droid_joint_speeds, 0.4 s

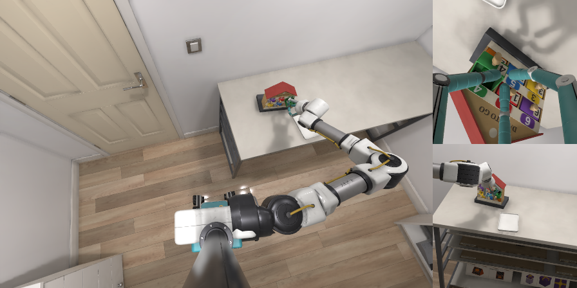R joints 95 79 -123 103 58 -33 -55, 624 -523 147, 57 1 -82, -13 99 -8, 13, tips 0 -13 199, 11 7 199, -11 6 199. Torso joints 502. Base. Camera 31 -17 1151, 36 -3 -93, -9 -100 -1

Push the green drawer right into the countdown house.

[-0.11, -0.10, -0.02, -0.14, -0.04, 0.14, -0.12, 0.93, 0.000, 0.000, 0.000, 0.000, 0.000, 0.000, 0.000, 0.000, 0.000, 0.000, 0.000, 0.000, 0.000]
